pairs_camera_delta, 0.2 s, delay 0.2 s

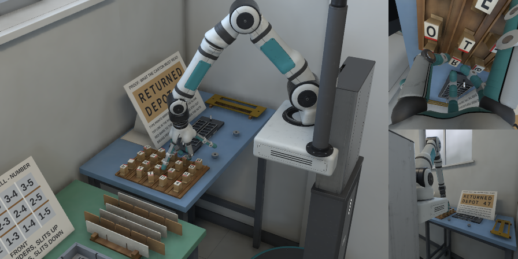R -31 96 2102, 13 76 63, -44 -53 73, 31, tips 0 -23 147, 113 -37 129, 14 19 146, -14 19 146, -110 -35 132. Base. Camera 1220, -1 -86 -51

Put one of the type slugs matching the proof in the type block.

position x=+0 y=+13 z=+8 rotation rx=+0.0 ry=-0.1 rz=+0.0 grip=-7 thumb thumb_x=+0 thumb_y=+5 thumb_z=+0 index index_x=+0 index_y=+0 index_z=+0 middle middle_x=-3 middle_y=-4 middle_z=+0 ring ring_x=+3 ring_y=-4 ring_z=+0 little little_x=-3 little_y=-1 little_z=-3 | base forward=+0 left=+0 turn_left=+0.0
